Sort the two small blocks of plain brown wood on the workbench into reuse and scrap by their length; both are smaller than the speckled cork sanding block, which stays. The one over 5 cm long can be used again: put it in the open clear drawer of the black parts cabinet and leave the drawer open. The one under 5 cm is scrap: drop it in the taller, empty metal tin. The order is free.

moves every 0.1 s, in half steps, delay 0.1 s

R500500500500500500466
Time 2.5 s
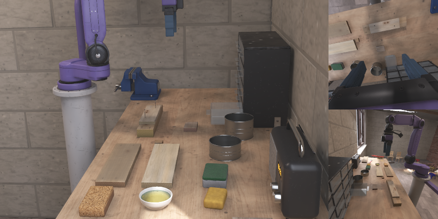C517 R504553643500600500511500599094e438492630

R497508492500490500500
R494522480500474500500
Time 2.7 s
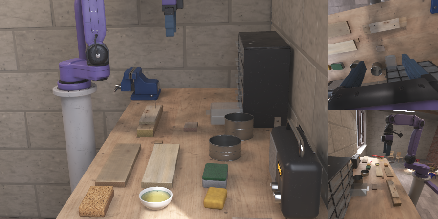C517 R504554642500600500510500599094e438492630

R490538468500464500500
R487550456500462500500
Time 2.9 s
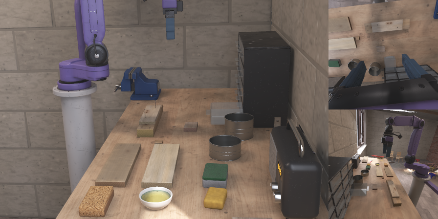C517 R503558639500600500495500600070e437492628

R485558449500462500500
R484562448500462500500
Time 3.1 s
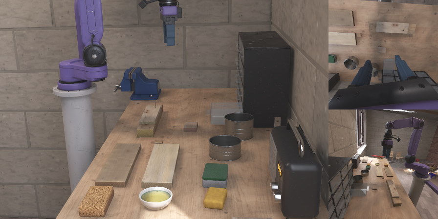C517 R501565633500600500480500598060e436492627

R482564446500464500500
R484566445499464499500
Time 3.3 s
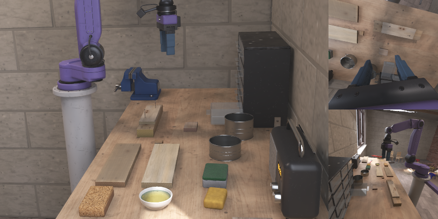C517 R500570629500600501470499595060e436492626

R485566446499462499500
R484566448500462500500
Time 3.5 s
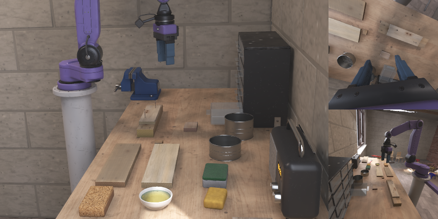C517 R498577623500600500457500590060e436492624

R484568451500462500500
R484568451500462500500
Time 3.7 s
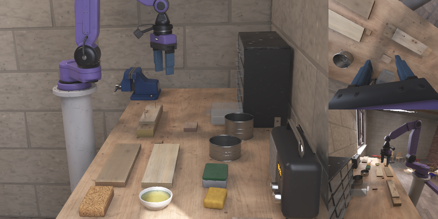C517 R496585617500600501445499583060e438493622

R484568451497462500500
R485570452497462500500
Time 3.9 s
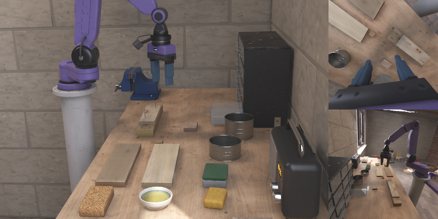C517 R495592612500600501433499574060e441493620

R488572455500462500500e551514477
R488574458500462500500e556518474
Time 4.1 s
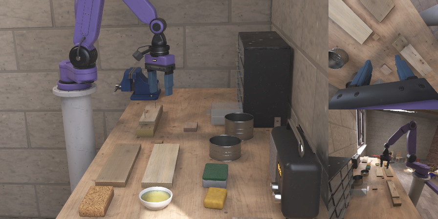C517 R493603605500600500421500561060e449495616

R490574462499462499500e558524470
R488576463499462499500e560530464
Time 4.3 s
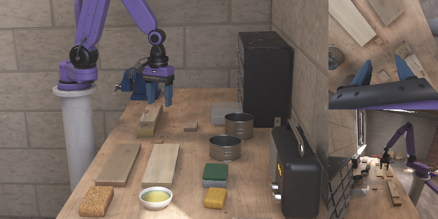C517 R492609602500600500415500552060e452497614

R490576470500462500500e562536462
R494572477500462500500e562540465
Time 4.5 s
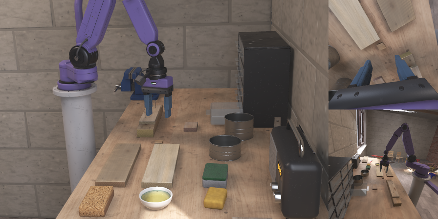C517 R490620597500600500407500536060e462502608

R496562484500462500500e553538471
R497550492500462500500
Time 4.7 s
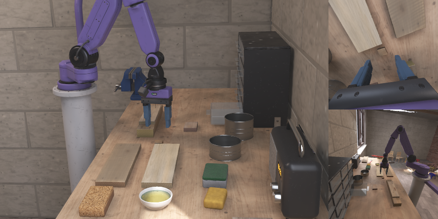C517 R490625596500600500403500526060e466504606

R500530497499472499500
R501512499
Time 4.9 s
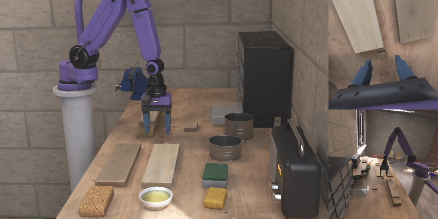C517 R489630595500600501401500512060e470508603

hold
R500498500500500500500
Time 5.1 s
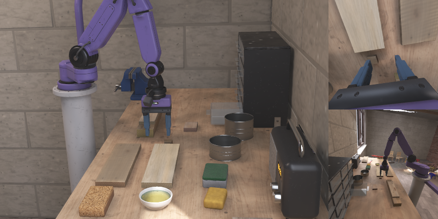C517 R490631595500600500400500510060e471509603

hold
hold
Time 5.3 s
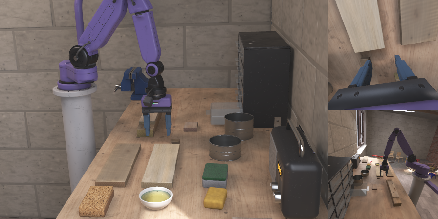C517 R489631595500600500400500509060e471509603

R510500501
R525500500
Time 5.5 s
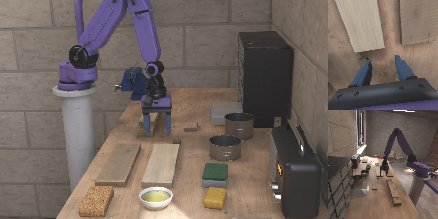C517 R490631595500600500400500510060e471509603

R541500501
R551500502
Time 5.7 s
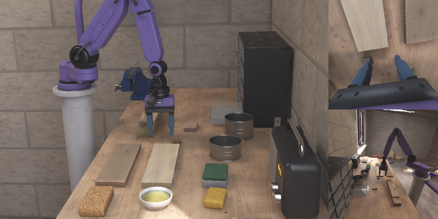C517 R493631595500600500400500510060e472510603

R550500501
R541500501
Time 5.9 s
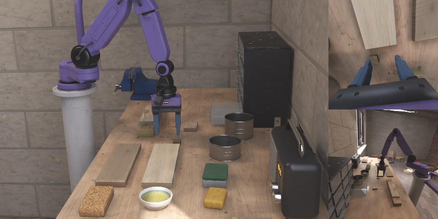C517 R499631595500600500400500510060e475511604

R527500501
R511500500
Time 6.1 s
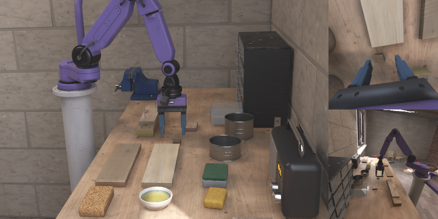C517 R503631595500600500400500510060e477512605

hold
hold
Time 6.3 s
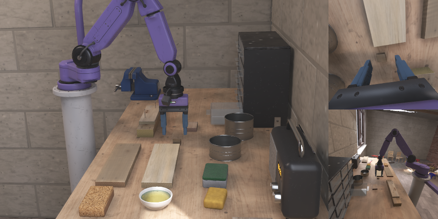C517 R504631595500600500400500510060e478512605

R504520501500498500500
R510538501
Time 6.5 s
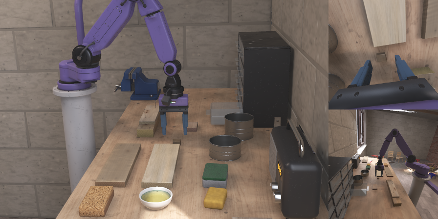C517 R504633595500600500400500509060e479513605

R507538501
R503530500500500500466
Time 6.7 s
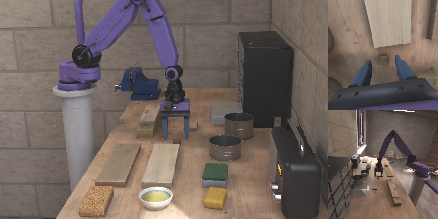C517 R505636596500600500400500509060e481515604

R500518500
R500508500
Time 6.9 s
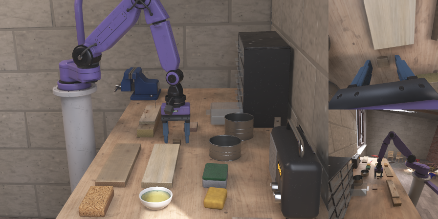C517 R505639596500600500400500509060e483518603

hold
hold
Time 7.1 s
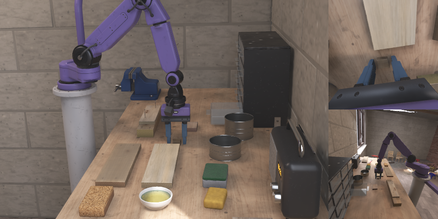C517 R505640596500600500400500509029e484519603

hold
hold
R500500500500500500497
R500502500500500500497
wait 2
R500478500500500500496
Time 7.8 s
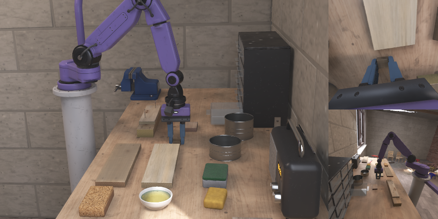C517 R505640596500600500400500509028e484519603

R500452500500500500508
R506432503
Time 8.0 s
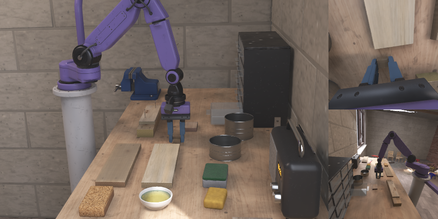C517 R505634596500600500400500509028e481515604

R516420504
R538424509
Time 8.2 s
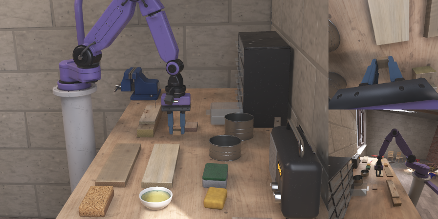C517 R506628596500600500400500509028e478512605

R561436515
R579460522
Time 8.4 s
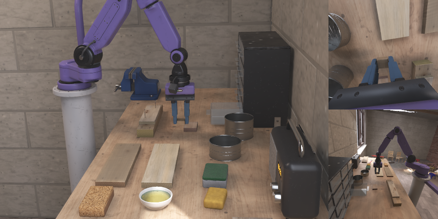C517 R511620597500600500400500509029e474508608

R589482526
R594498527
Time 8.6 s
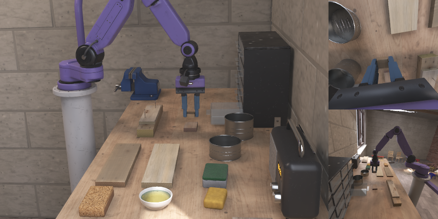C517 R523616600500600500400500509029e479509612

R595504526
R594506524
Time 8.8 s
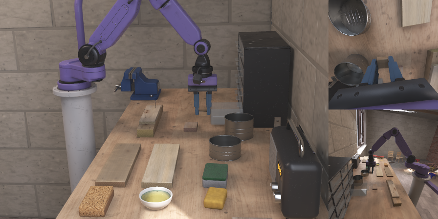C517 R531616602499600500400499509029e482511613

R594506524
R591506524
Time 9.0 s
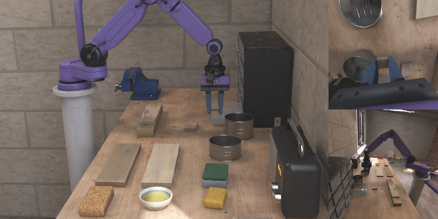C517 R544617606499600500400499509029e492518616

R585506524
R571504519
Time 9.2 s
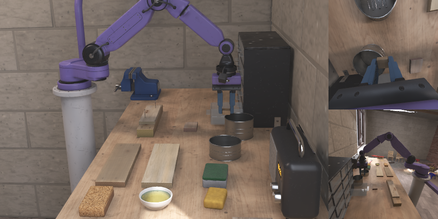C517 R553618608499600500400499509029e498524618

R552504512
R527502507
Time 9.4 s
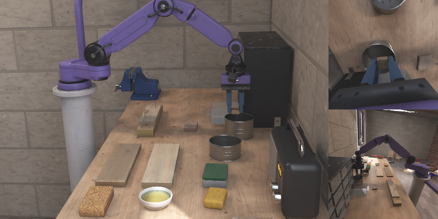C517 R559618610500600500400500509029e501528620

hold
hold
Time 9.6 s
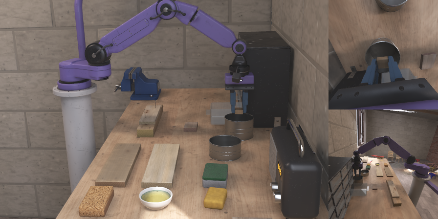C517 R560618610500600500400500509029e502529620

R500500500
R500502500
R501520499
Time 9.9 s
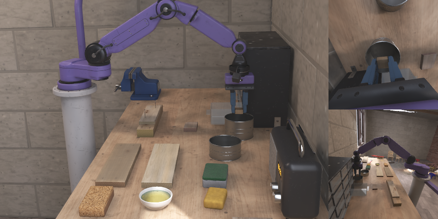C517 R560618610500600500400500509029e502529620

R501538499
R501552501
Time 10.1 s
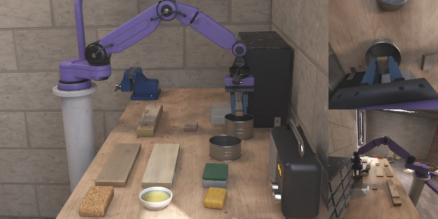C517 R560623610500600500400500509029e503531620

R501558501
R500554500
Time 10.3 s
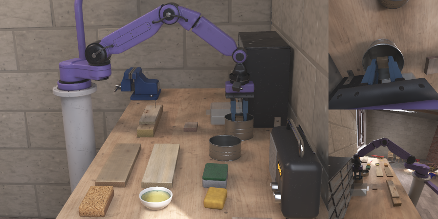C517 R560629610500600500400500509029e505535620

R500544500
R500532500
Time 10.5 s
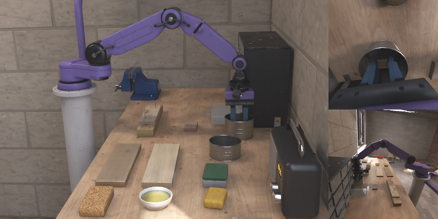C517 R560634610500600500400500509029e506538619

R500524500500500500511
R500516500
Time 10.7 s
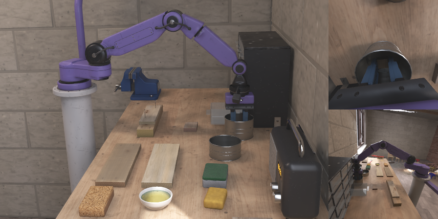C517 R560636610500600500400500509029e507539619

R500508500
hold
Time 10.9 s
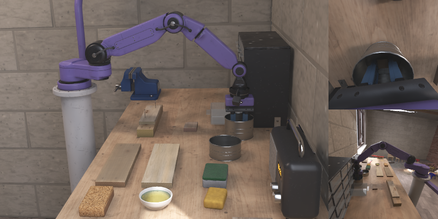C517 R560638610500600500400500509029e507540619

hold
hold
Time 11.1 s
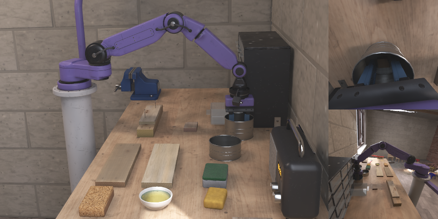C517 R560638610500600500400500509040e507540619

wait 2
R500476500
R500448500
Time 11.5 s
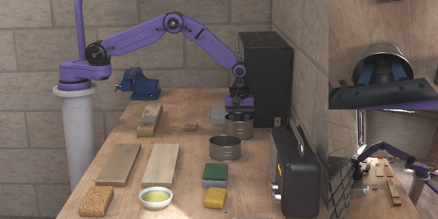C517 R560638610500600500400500509040e507540619

R500426500
R496414501
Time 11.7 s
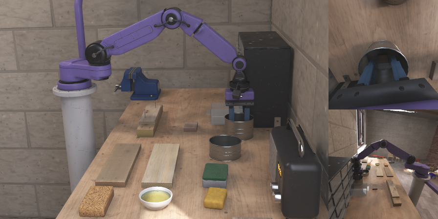C517 R560628610500600500400500509040e505534620

R473418513500502500500
R451434527500502500531
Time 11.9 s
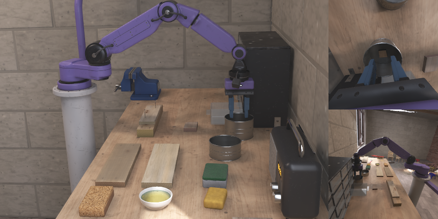C517 R558619611500600500400500509040e501527621

R430464538500502500500
R416488546500504500500
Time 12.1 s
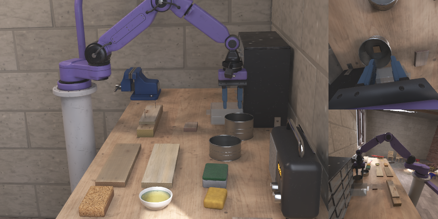C517 R553614614501600500400501510040e498523622

R409500548e446452518
R410504549500504503500
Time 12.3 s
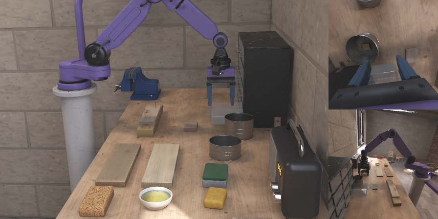C517 R543614619501600500401501511071e492515624

R411512548
R416524546500502500500
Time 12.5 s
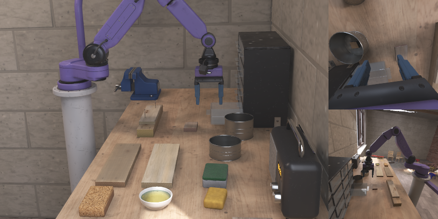C517 R534614625500600500401500513071e486511626

R431548536500504500500
R449566526
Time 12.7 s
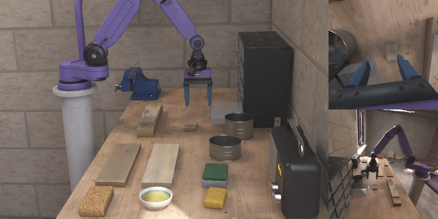C517 R523620630501600499401501514071e483508630

R470564516501502501500
R489552506501502501500
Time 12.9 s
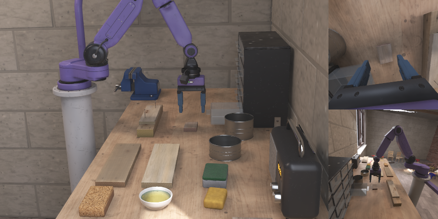C517 R520626632500600500401500515071e485509630

R497530500
hold
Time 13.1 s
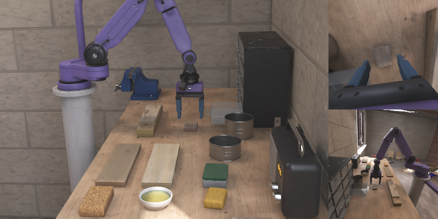C517 R519631632500600500401500515071e488513631

hold
hold
R501520501
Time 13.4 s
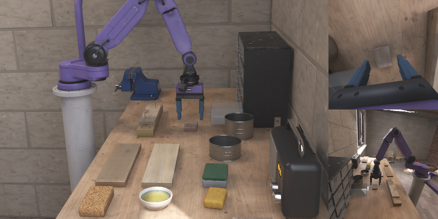C517 R519631632500600500401500516071e489513631

R501540501
R500540500
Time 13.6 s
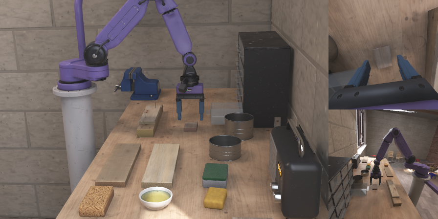C517 R519632632500600500401500516071e490514631

R500530500500500500473
R500518500
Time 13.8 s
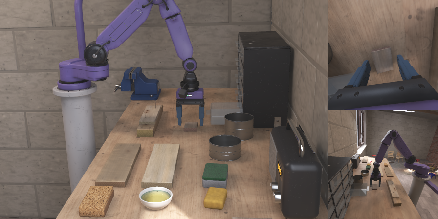C517 R519637632500600500401500516071e493518631

R500508500
hold
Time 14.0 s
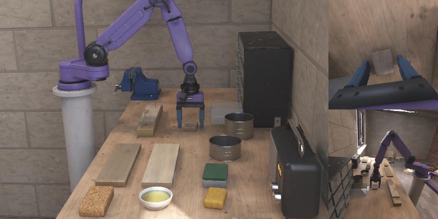C517 R519639632500600500401500516059e495519631

hold
hold
R500502500500500500495
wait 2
R500478500500500500508
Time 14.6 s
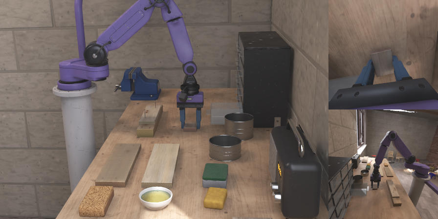C517 R519640632500600500401500516047e495520631

R500452500
R506430503500498500500
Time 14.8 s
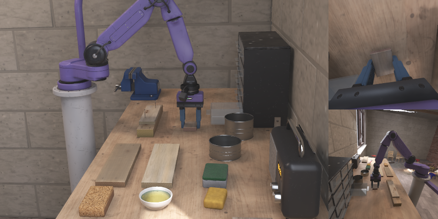C517 R519638632500600500401500516047e494518631

R513418507
R531420517500498500500
